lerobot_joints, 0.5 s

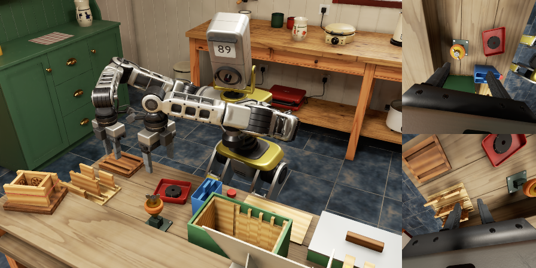R joints 127 36 -113 84 -61 93 -136, 480 -197 990, 0 0 -100, 1 100 0, 38. L joints 121 8 -97 65 -61 101 -32, 470 16 1040, 0 0 -100, -100 0 0, 83. Torso joints 276. Base. Camera 1100 675 1687, -67 -53 -52, -61 79 -2
{"right_j1.pos": 126.5, "right_j2.pos": 35.5, "right_j3.pos": -113.2, "right_j4.pos": 83.8, "right_j5.pos": -61.1, "right_j6.pos": 93.1, "right_j7.pos": -136.5, "right_grip.pos": 34, "left_j1.pos": 121.2, "left_j2.pos": 8.0, "left_j3.pos": -96.5, "left_j4.pos": 64.6, "left_j5.pos": -61.0, "left_j6.pos": 101.4, "left_j7.pos": -32.3, "left_grip.pos": 75, "t1.pos": 276.3, "forward.pos": 0.0, "left.pos": 0.0, "turn_left.pos": 0.0}

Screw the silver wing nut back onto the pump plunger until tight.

{"done": true}
